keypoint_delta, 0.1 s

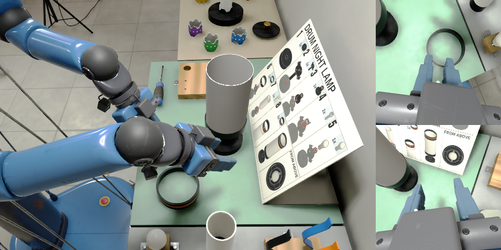R 44 547 355, 62 71 34, 48 -1 -88, 50. L -96 595 431, 47 83 -30, -53 0 -85, 20. Base. Camera 1554, -4 78 62, 100 5 0

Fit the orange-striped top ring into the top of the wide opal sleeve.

R500500500 L488540469492498491497499488 B500500500
